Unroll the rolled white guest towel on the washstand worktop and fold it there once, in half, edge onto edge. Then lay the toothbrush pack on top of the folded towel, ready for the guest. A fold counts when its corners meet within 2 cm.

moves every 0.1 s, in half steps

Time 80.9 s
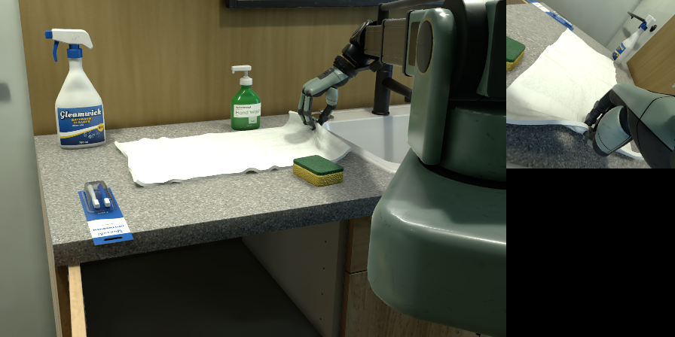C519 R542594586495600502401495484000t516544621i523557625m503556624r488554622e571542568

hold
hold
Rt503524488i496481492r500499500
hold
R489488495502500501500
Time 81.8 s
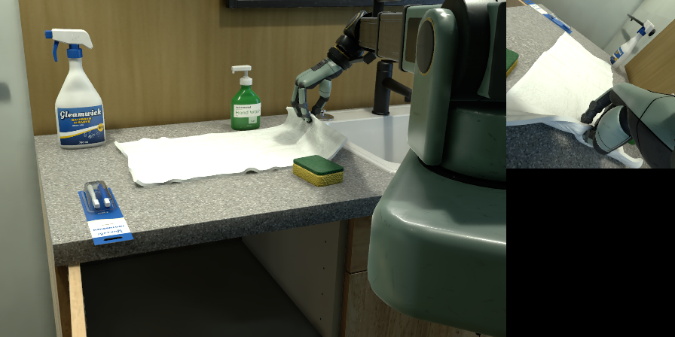C519 R536587584495600506401496484000t516544621i529552624m504556625r488551622e566535564

R392416455515504500500i491486494
R380436449512502502500r500499500
R370456446t504526486i495483492m501489495r500498500
R364476444506500502500i498481491
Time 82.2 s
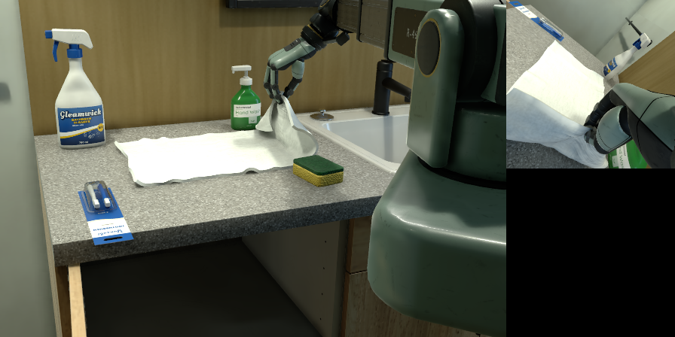C519 R518576577495599513401497486000t513545621i520554625m503556626r488550622e550525553

R360488443
R360496443504500501500m502487494
R360500443
R360500443503500503500
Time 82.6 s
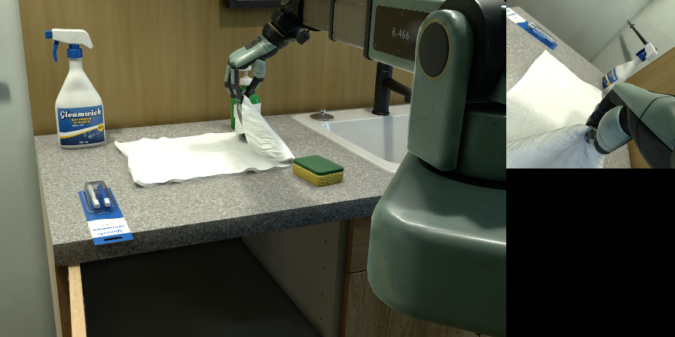C519 R496574568495599515401497486000t512545621i519554625m504557626r488549622e532524543

R360500443
R360506443503500503500
R362516444
R368534445504500501500
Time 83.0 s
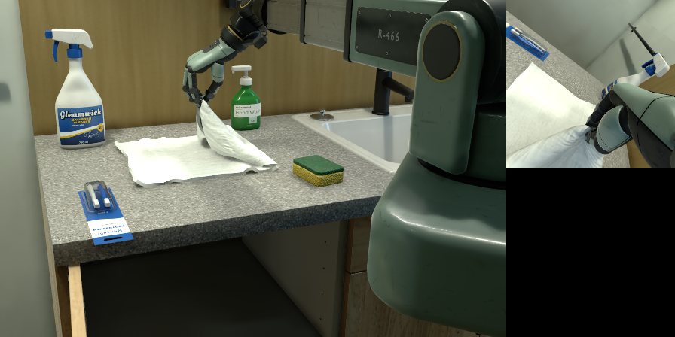C519 R474575558494598516401496486000t512545621i519554625m504557626r488549622e513525535

R374552447
R382570449504500501500
R387582453503500503500
R400582459
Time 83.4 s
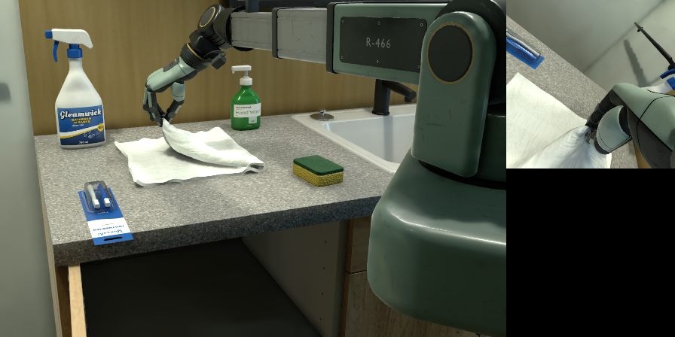C519 R454585550494598518401496486000t512545621i519554625m504557626r488549622e496534527

R414572466
R439552475
R465528485
R485512493
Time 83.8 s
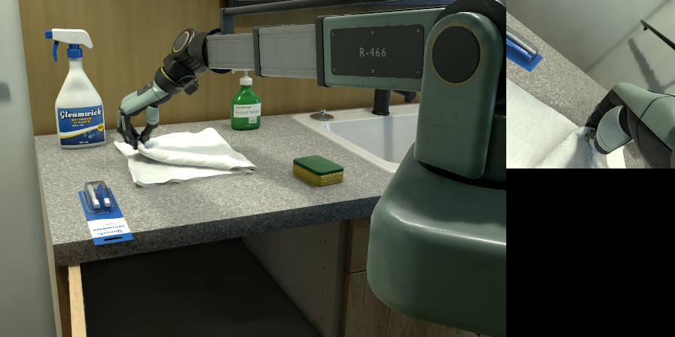C519 R442595546493598519401496486000t512545621i519554625m504557626r488549622e487543523

hold
hold
hold
R511476503502500501500
R524452509502500499500
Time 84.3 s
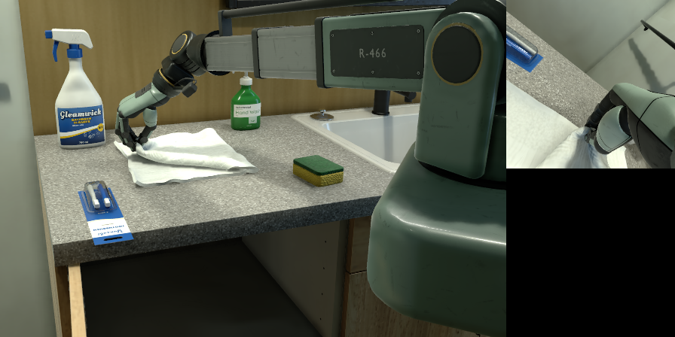C519 R442595545493598519401495486000t512545621i519554625m504557626r488549622e486543523

R543420517
R556398523501500496500
R565384528501500496500
R572380530502500494500
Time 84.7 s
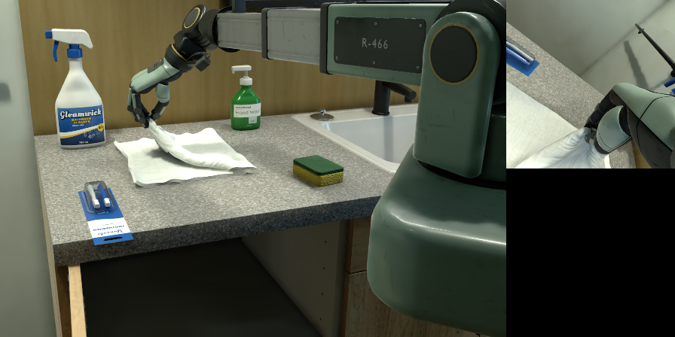C519 R450581549494598520401497486000t512545621i519554625m504557626r488549622e493530525

R580386533
R590394535504500495500
R600408541
R610420544504500495500
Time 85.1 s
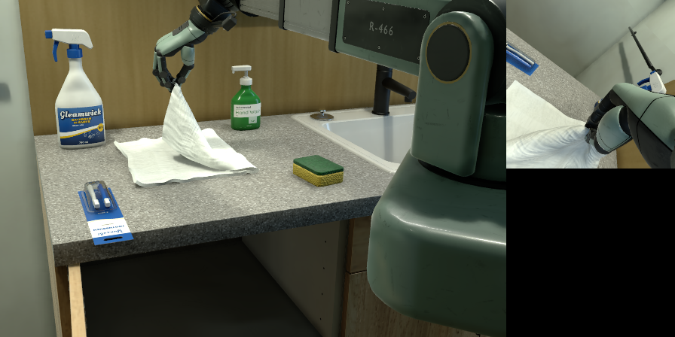C519 R464563554496598521401499485000t512545621i519554625m504557626r488549622e504515529

R617432548
R621444549502500494500
R627456551
R628470553502500494500
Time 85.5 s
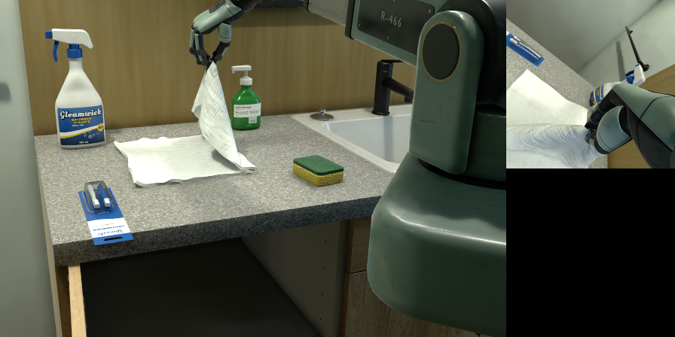C519 R483554562498597522401501485000t512545621i519554625m504557626r488549622e520506535

R630490554502500494500
R628510553500500494500
R625536550498500493500
R619554549496502493500
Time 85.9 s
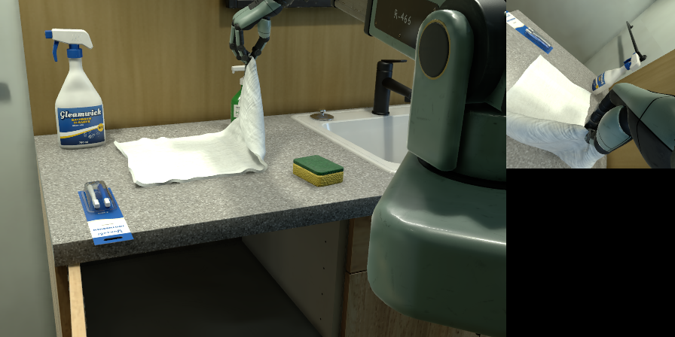C519 R504554571500597523401504485000t512545621i519554625m504557626r488549622e536505543

R613572547497502491500
R608580545497502491500
R602588543497500491500
R598594542494500492500
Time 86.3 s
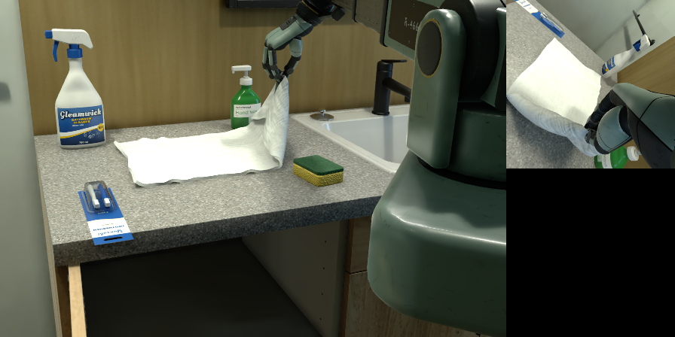C519 R523566579505598521401508486000t512545621i519554625m504557626r488549622e550515551

R591602538494500492500
R582610533494502492500
R572616530496502493500
R563618525496502493500
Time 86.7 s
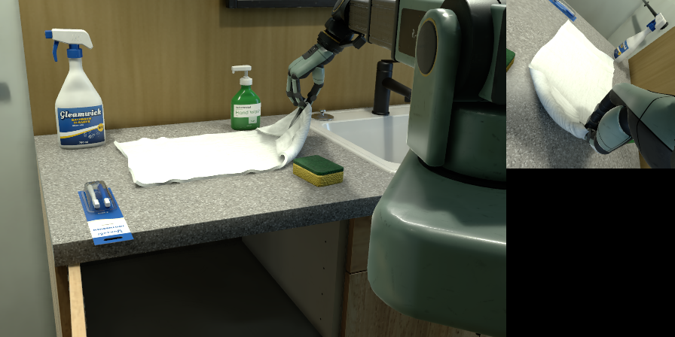C519 R537584584508598517402511486000t512545622i519554625m504557626r488549622e560529558

R552606522496500493500
R541588517
R524554509499500496500
R511528505
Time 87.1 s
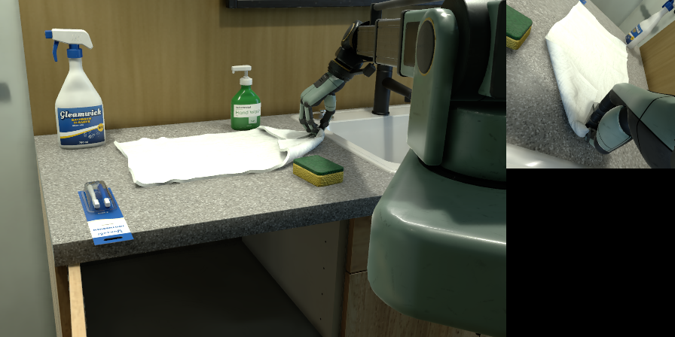C519 R545599588511598515402513486000t512545622i519554625m504557626r488549622e566542562

hold
hold
hold
Ri500481491
Rt505517492i501488494m501492495r500504500
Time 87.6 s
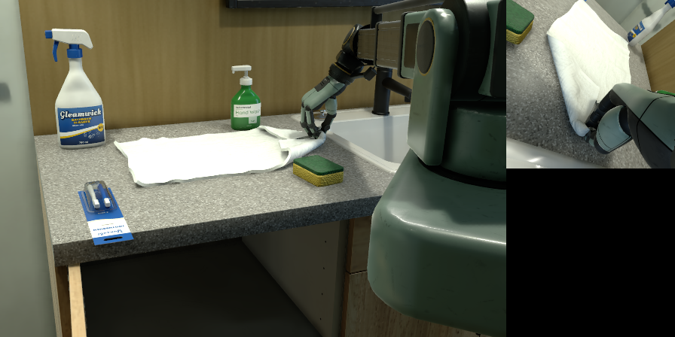C519 R545600588512598516402514486000t513545622i521554625m504557626r488549622e566543562

Rt503498500i500502499m500502498r500511501
Rt501484502i499511500m500508499r500515501
Rt502481503i499512500m500508499r500510500
Rt502483502i499511500m500507500r500508499
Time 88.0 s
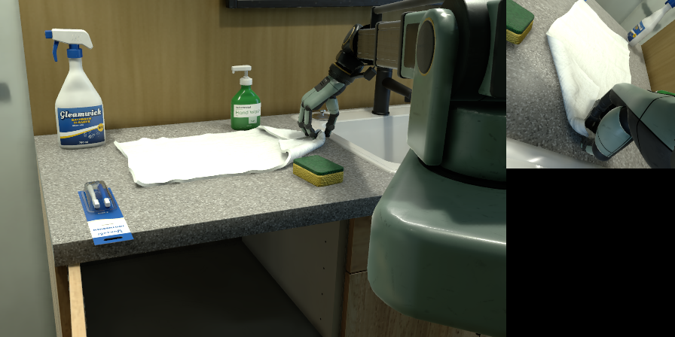C519 R545600588512598516402514486020t515530624i521565625m504565625r488563622e566543562

Rt500493501i500504500m500503500
Rt500499500
R498494499500502500500
R498476499498510501500t500503500i500501500
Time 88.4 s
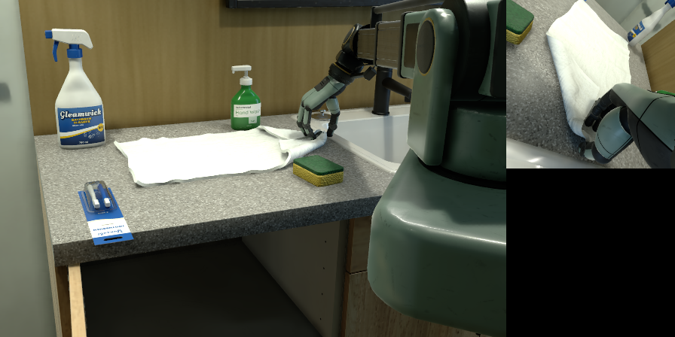C519 R545600588512598516402514487025t515527624i521567625m504567625r488567622e566543562

R496456499497520503500t500508499i500498500m500499500r500497500
R486442498494530505500t501518495i500492498m500495499
R470440495494536505500t503528489i499485495m500492497r500497500
R447456490494540505500t500495502i500502501m500500501
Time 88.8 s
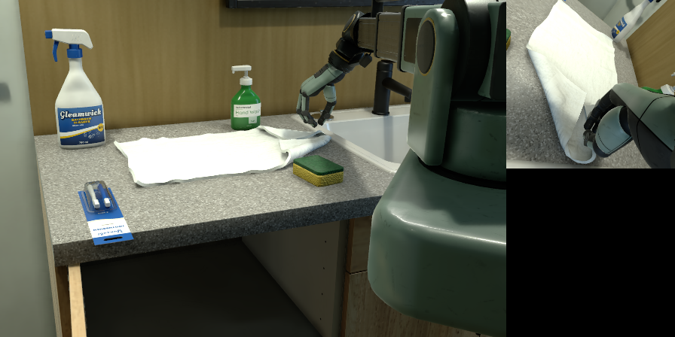C519 R543592587512599511401512502000t517547618i520558622m504561623r488563622e565537561

R426476484494544505500t499488505i500504503m500500502r500498500
R412494482494544506500i501503503m500500502
R404502479494544506500t500506498i500496499m500497499
R400508478494544506500t500499501i500498500m500499500
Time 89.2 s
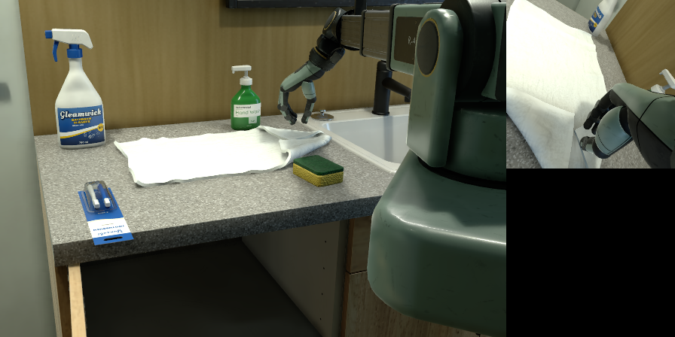C519 R529590584511599504404509526009t516537623i521561625m504561625r488562622e555535554

R400508478494542506500t500498501
R408508478494538505500
R424506483494532505500
R449504489497522503500
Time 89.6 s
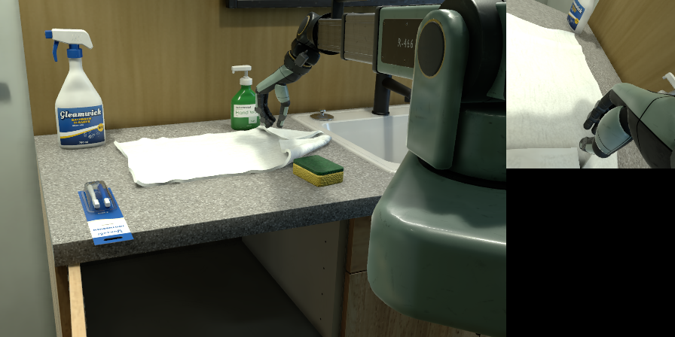C519 R515592581509600499411508545014t515533625i521561626m504562626r488562622e542536548

hold
hold
hold
hold
R500520500500498500500
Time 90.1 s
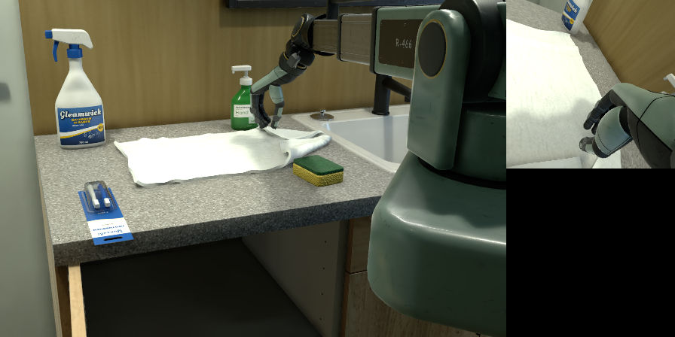C519 R513592580508600498413508548014t515533625i521561626m504562626r488562622e540537547

R502540501499496502500
R504558501501494502500
R504558501t500499500i500501500r500501500
R504544499501496502500t500497500i500503500m500502500r500503500
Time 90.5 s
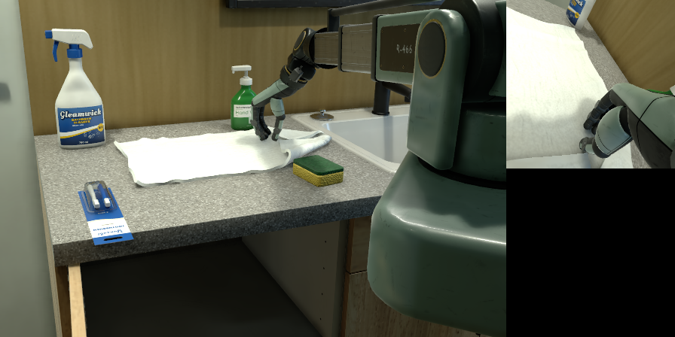C519 R514601581507600499411507546015t515532625i521562626m504562626r488562622e541543547

R505524497t500499500i500501500m500501500r500501500
R507506496501498502500t500496500i500503500m500504500r500503500
R508504494t500499500i500502500m500502500r500501500
R508504494t500495500i500505500m500505500r500504500
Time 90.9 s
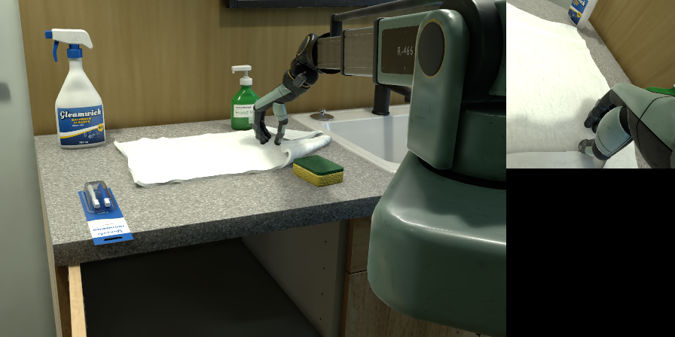C519 R515602580505600500411505545020t515530625i521565625m504565625r488565622e542546547

R507504496t500499500i500502500m500502500r500501500
R507504496500500500500t500495500i500504500m500505500r500504500
R507504496m500503500r500501500
R507504496t500493500i501505500m501506500r500504500
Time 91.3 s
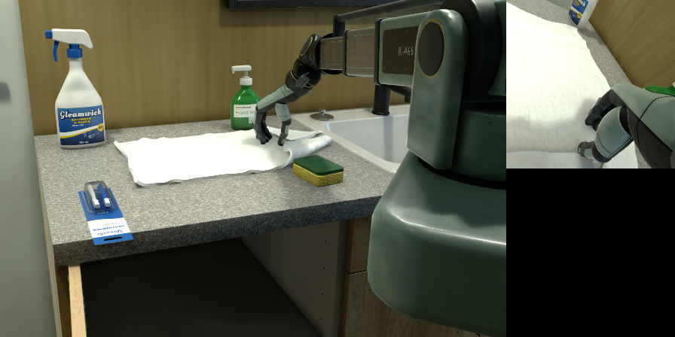C519 R516602580505600500411504545029t515526625i521570625m504569625r488568622e544546546

R507502496500500500500i501502500m501503500r500502500
R507502496t500493499i501505500m501506500r500505500
R506502494i500503500m500504500r500503500
R506502494t500496500i500506500m500507500r500505500
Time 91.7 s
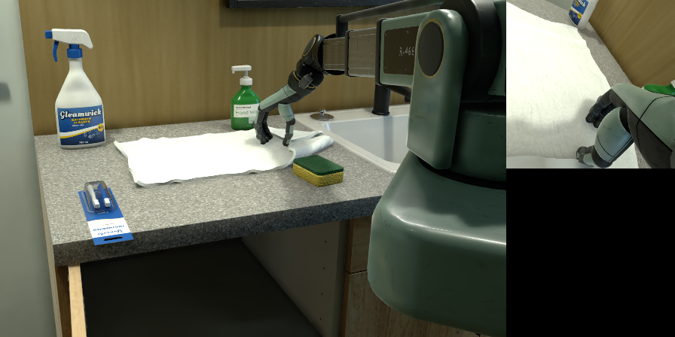C519 R517602579504600500411504545041t515519624i521575625m505575625r487573622e545546546

R506502494r500504500
R507502496t500496501i500508500m499508500r500506500
R507502496500500500500t500498500i500506500r500504500
R506502495t500495500i500508500m499508500r500506500
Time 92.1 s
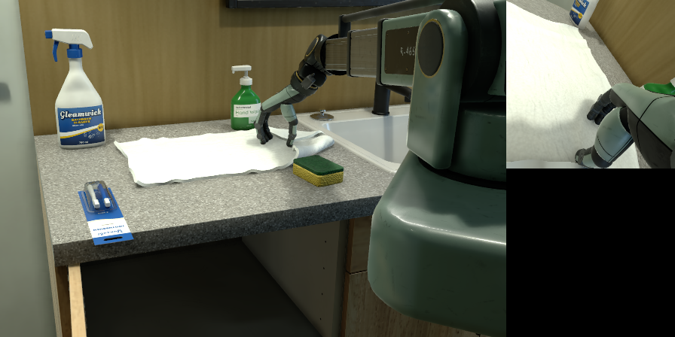C519 R518602578504600500411503545050t515516624i521581625m504582625r487578622e546546545

R506502495t500497500i500505500m500505501r500503500
R506502495t500494500i500507499m500507500r500505500
R505502497t500497500i500505500m500504500r500502500
R505502497t500494500i500507500m500506500r500505500
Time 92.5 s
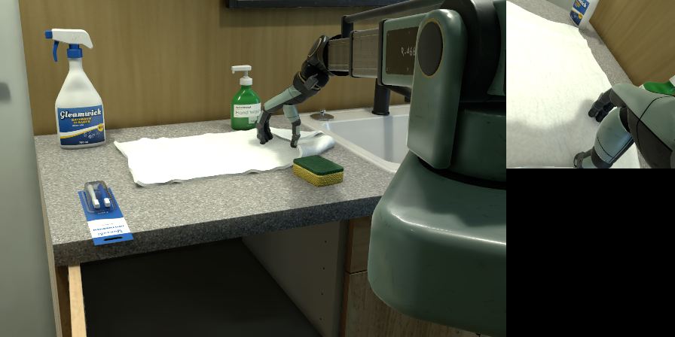C519 R520602578504600500411503545062t515511624i521588625m504588625r487583622e547546544

R505502497t500497500i500504500m500503500r500503500
R506502495t500494500i500506500m500506501r500505500
R506502495t500497500i500503500m500503501r500503500
R506502495t500494500i500506500m500506501r500505500
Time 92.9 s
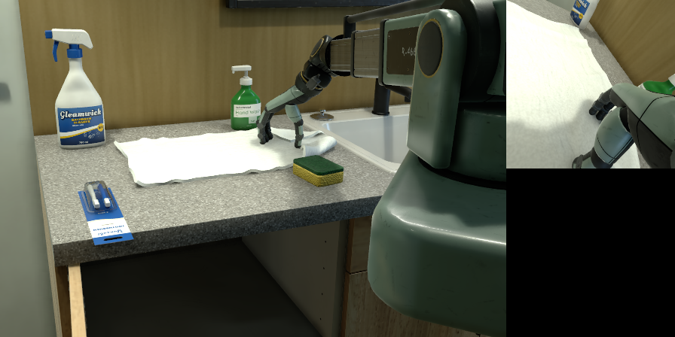C519 R521602577503600501411503545072t515506624i521593625m504593625r487589622e548546543

R506502495t500497500i500503500m501503500r500503500
R506502495t500494500i500505500m501506500r500505500
R505502497t500497500i500503500m501504500
R505502497t500494500i500505500m501506500r500506500
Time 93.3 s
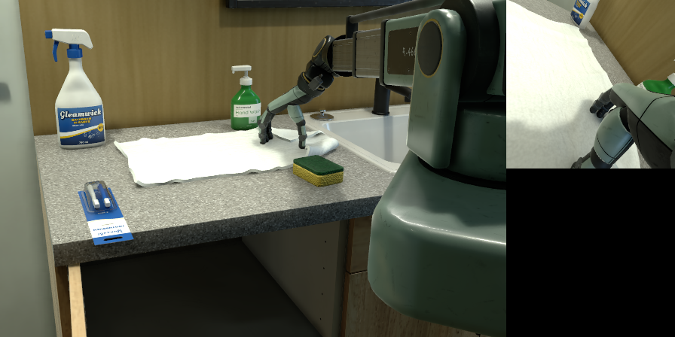C519 R522602576503600501411503545082t515500624i521598625m504598625r487594622e549546543

R505502497t500497500i500503500m500504500r500503500
R506502495500500500500t500494500i500506499m500507500r500505500
R506502495t500497500i500503500m500504500
R506502495t500495500i500506499m500507500r500506500
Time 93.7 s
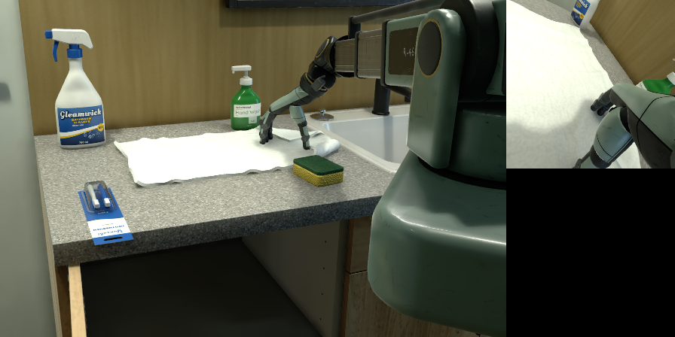C519 R523602576503600501411502545094t515494624i521603625m504603625r487599622e551547542

R505500497t500494499i500507498m500509500r500507500
Rt500494499i500507497m500509500r500507500
hold
Ri500499501m500502500
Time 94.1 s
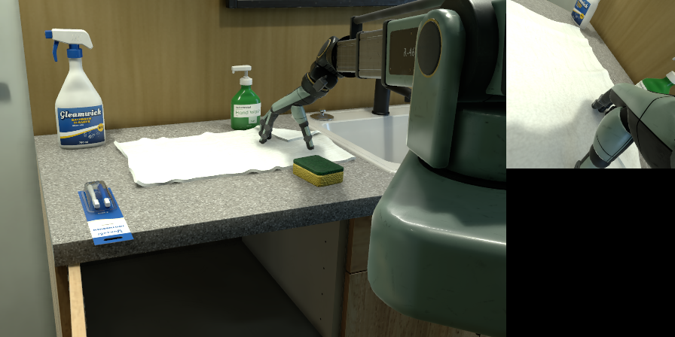C519 R524602575503600501411502545096t515488623i521608623m504612625r487607622e551547541

R498500499i500498501m500499500
hold
Rm500498500
R498500499500504500500t500507501i500496501m500493500r500497500
R500496500500514500500t500511502i500493502m500489501r500493500
R500492500502524501500t500513501i500491501m500487501r500490500
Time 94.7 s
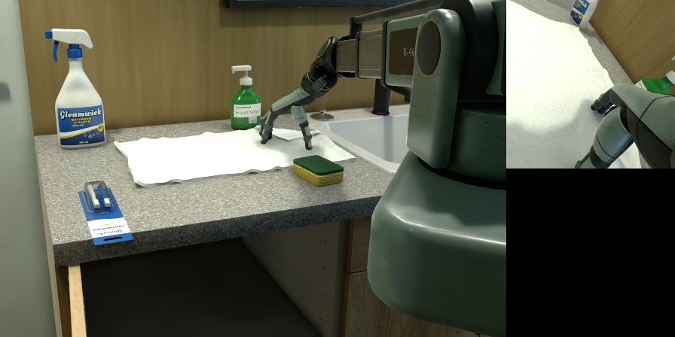C519 R524602575503600501412502547095t515494624i521603625m504606625r487604622e551546541

R500488500504530501500t500512500i500490500m500487500r500490499
R501486498506534502500t500511500i500489500m500488500r500490500
R499486498505534504500t500510500i500490500m500489500r500490500
R499486498505534504500t500510500i500490500m500489500r500489500
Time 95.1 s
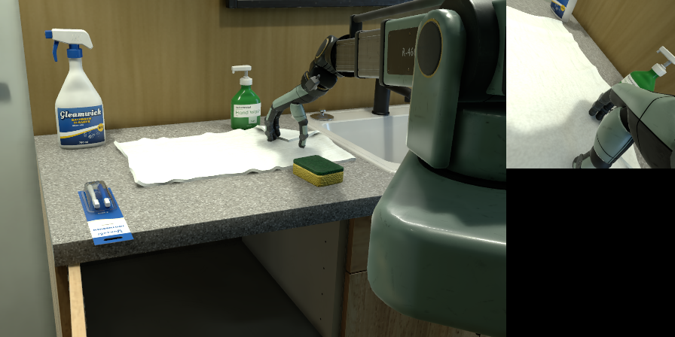C519 R524600575502600503422500562066t515508625i521590625m504590625r487591622e550545535

R498486499503534503500t500511500i500489500m500489500r500489500
R498486499503534503500t500510500i500489500m500489500r500489500
R498486499503536503500t500509500i500489500m500489500r500489500
R498488499506534502500t500509500i500489500m500489500r500489500
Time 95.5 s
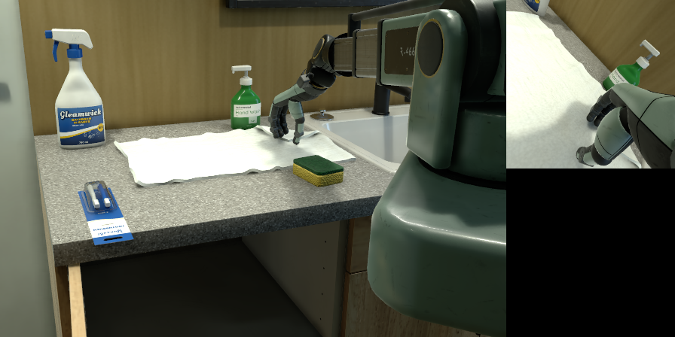C519 R524598575500600504435497576040t515521625i521576625m504576625r487576622e548544530

R498488499506534502500t500509500i500489500m500489500r500489500
R498488501506534502500t500509500i500489500m500489500r500489500
R498488501505534504500t501510497i500494498m500497499r500494500
R498490501505534504500t500499500i500499500m500499500r500499500
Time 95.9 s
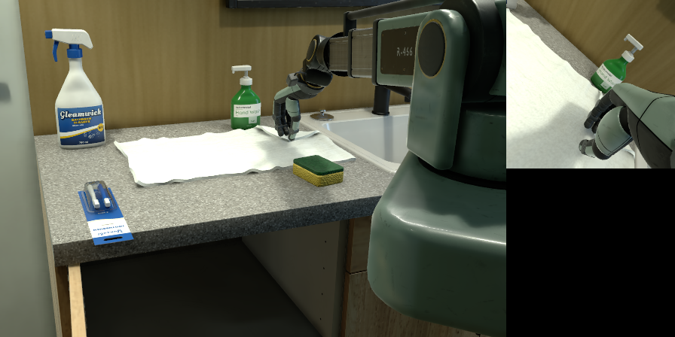C519 R524597576500600506449495586019t515530625i521564625m504564625r487564622e545543526

R498490501505534504500t500500501i500498500m500498500r500498500
R497490503506534502500t500504499i500498500m500498500
R495490503504534501500t500499500i500501500m499500500r500499500
R494490505504534501500t500501500i500501500m499500500r500499500
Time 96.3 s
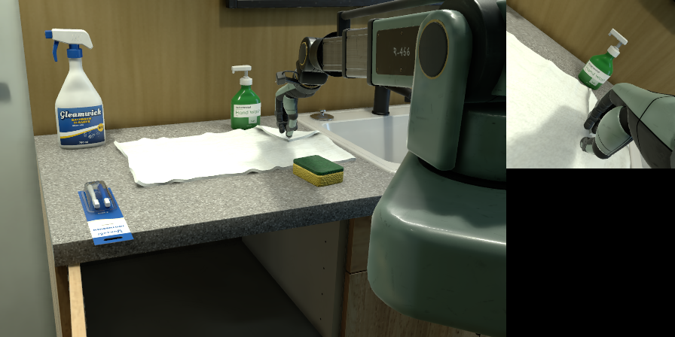C519 R523595576500600510468491594013t515534624i521562625m504563625r487562622e541543522

R496492505503536503500t501510497i500495499m500497499
R494492505505536504500t500499500i500501500m501500500
R494492506505536504500t500498500i500501500
R494494506505534504500t500503500i500499500m500499500
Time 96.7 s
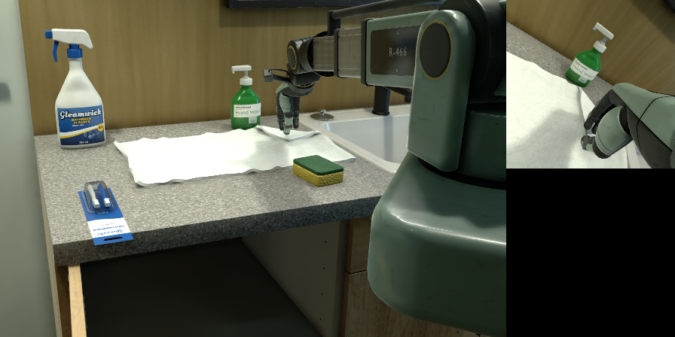C519 R523594577500599511485489598010t515536623i521561625m504562625r487561622e536542521

R493494508505534504500t501514496i500493498m500496499
R493494508506534502500t500497501i500502501m500500501
R493494508504534501500i500502501m500501501
R493496508504534501500t499490503m500501501
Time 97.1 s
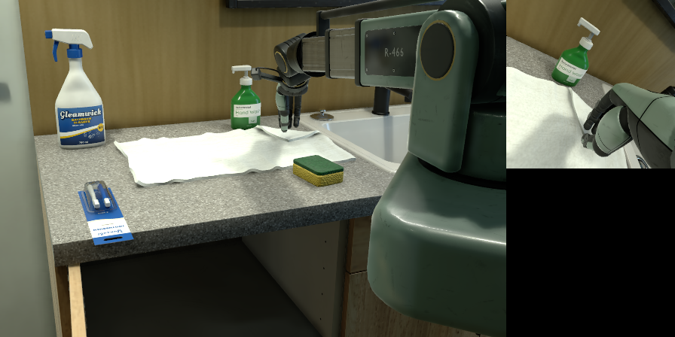C519 R522593578501599514507486599010t515536623i521561625m504562625r487561622e531543520

R491496510503534503500
R493498508505532504500
hold
hold
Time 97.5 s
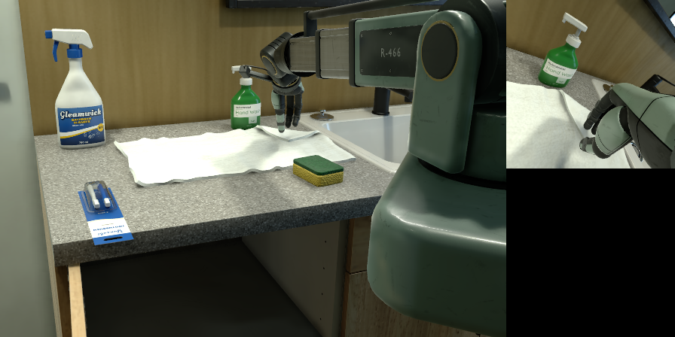C519 R521593580502599516524484596014t515532625i521561625m504561625r487561622e525543521

hold
hold
R498518499
R498538499
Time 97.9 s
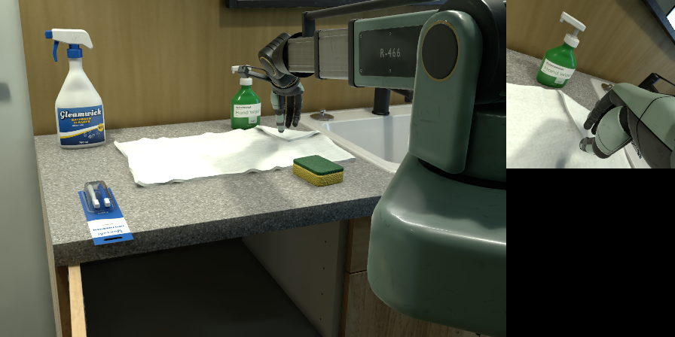C519 R521593580502599516525484595014t515532625i521561625m504561625r487561622e525543521

R498554499
R499556502498500499500t500499500i500501500m500501500r500501500
R499542504t500497500i500503500m500503500r500503500
R500522506496500501500t500499500i500501500m500501500r500501500
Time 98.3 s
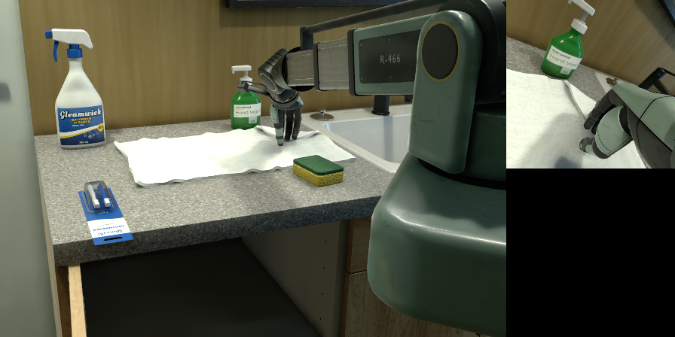C519 R521601580502599516525484595016t515532625i521562625m504562625r487563622e525550522

R502506507493500502500t500496500i500504500m500504500r500504500
R502504509t501497500i500501500m500501500r500502500
R503504511494500500500t501493500i500504500m500504500r500505500
R501504511496500501500t500496500i500501500m500501500r500501500
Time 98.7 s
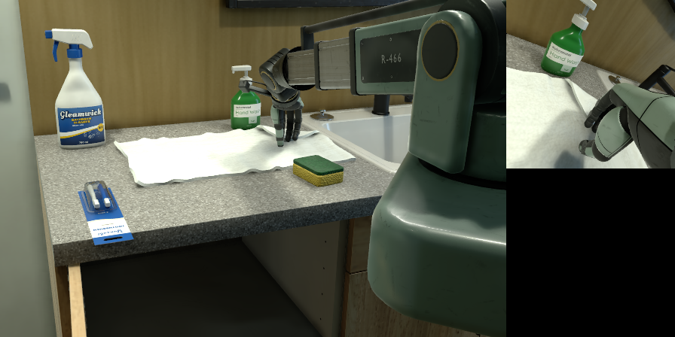C519 R521602581501599513525487596020t515529624i521565625m504565625r487565622e525550524

R501504511496500501500t500493500i500504500m500504500r500504500
R501504511i500502500m500502500r500502500
R501504511498500501500t501492500i500505500m500505500r500505500
R501504511498500499500t501494501i500502501m500503500r500502500
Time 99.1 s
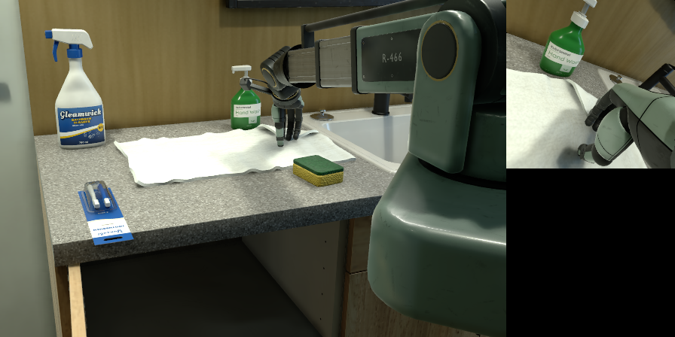C519 R522602582500599510525490596031t515523624i521569625m504569625r487570622e526549527

R502504509498500499500t501492500i500505500m500505500r500505500
R502504509498500499500t501494501i500503500m500503500r500502500
R502504509t501491501i500505500m500505500r500505500
R500504508498500499500t500494501i500502500m500502500r500502500
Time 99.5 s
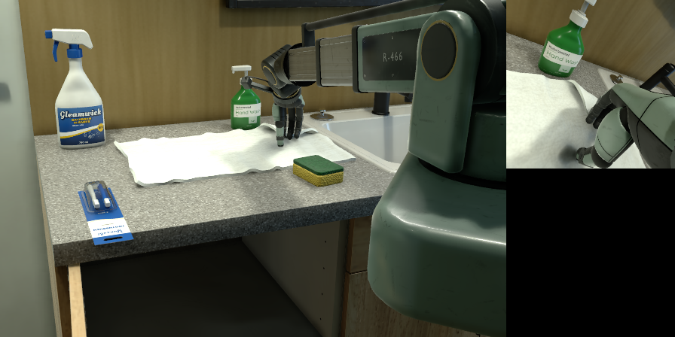C519 R522602584500600509525491596041t515517624i521574625m504574625r487574622e526549529

R500504508t500491500i500505500m500505500r500505500
R500504508498500499500t500494500i500502500m500502500r500502500
R502504509t501491500i500505500m500505500r500505500
R502504509t501494500i500502500m500502500r500502500
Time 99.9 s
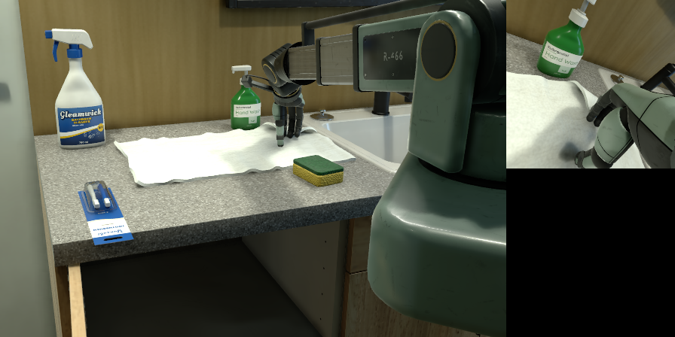C519 R522602585500600508525493596051t515512624i521578626m504578625r487578622e526549531

R502504507499500502500t501492500i500505500m500505500r500505500
R502504507t501494500i500502500m500502500r500502500
R500504506t501492500i500505500m500505500r500505500
R500504508t501494500i500502500m500502500r500502500
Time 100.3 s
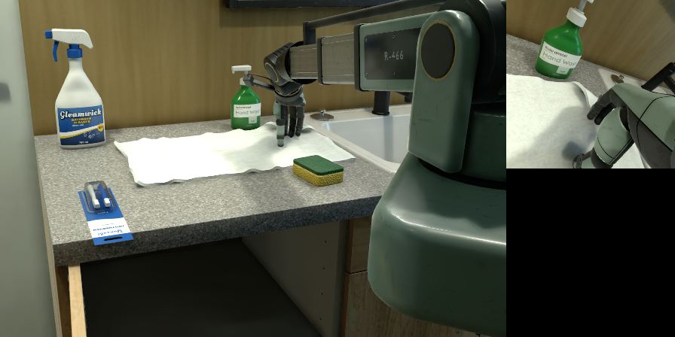C519 R523602587499600507525494596060t515507624i521582626m504582625r487583622e527548532

R500504508t501492500i500505500m500505500r500505500
R500504508498500499500t501495500i500502500m500503500r500502500
R500504506t501493500i500505500m500506500r500505500
R500502506i500503500m500503500
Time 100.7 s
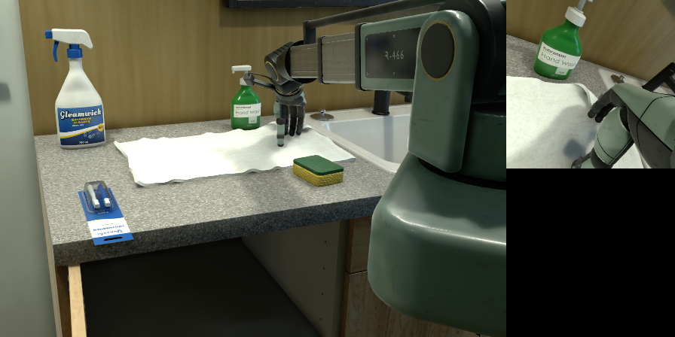C519 R523602588499600506525495597069t515502624i521587626m504587625r487587622e527548534

R500502506t501492499i500506500m500505500r500506500
R500502508t501494499i500503500m500503500r501503500
R500502508t501492499i500506500m500506500r501505500
R500502508t500496500i500503500m500503500
